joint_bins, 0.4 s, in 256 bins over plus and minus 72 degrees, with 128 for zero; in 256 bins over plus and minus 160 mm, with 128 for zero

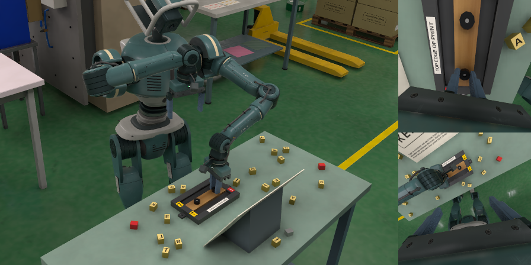R joints 112 26 -83 110 -65 98 -93, 349 -51 369, 0 0 -100, 0 -100 0, 110. L joints 75 23 -102 95 74 -73 -10, 418 57 38, -1 -1 -100, -100 -7 1, 22. Torso joints 492. Base. Camera 1587 -789 1163, -72 46 -52, 51 86 6

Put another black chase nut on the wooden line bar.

128 128 128 128 128 128 128 255 133 127 121 128 131 133 42 31 129 128 128 128
